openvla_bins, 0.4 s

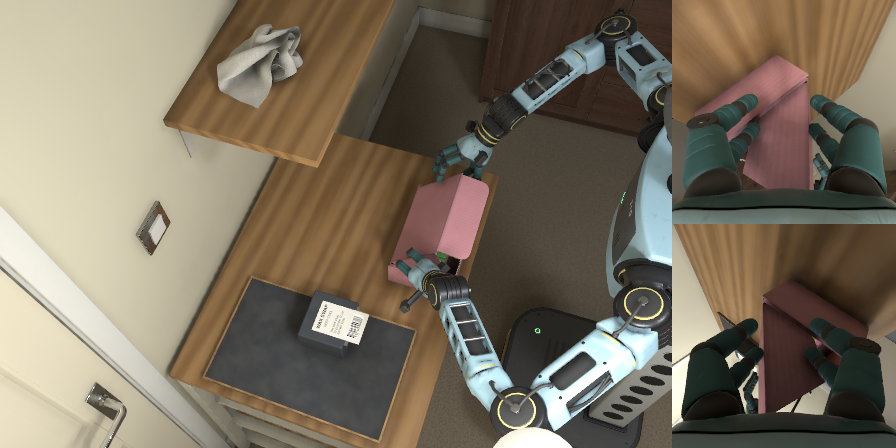R 282 -116 1658, -52 63 57, 85 32 42, 53, tips 19 -35 131, 19 35 131, -19 33 131, -19 -33 131. L 184 108 1551, -19 -13 97, -67 -71 -23, 54, tips 18 35 131, 19 -35 131, -19 -36 131, -19 37 131. Base. Camera 1517, -7 -50 -86

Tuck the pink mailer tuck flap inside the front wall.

153 97 69 153 163 153 122 128 128 128 128 128 128 128 130 128 128 124 128 127 128 129 128 128 128 124 128 128 128 128 128 128 128 129 128 128 128 128 128 128 128
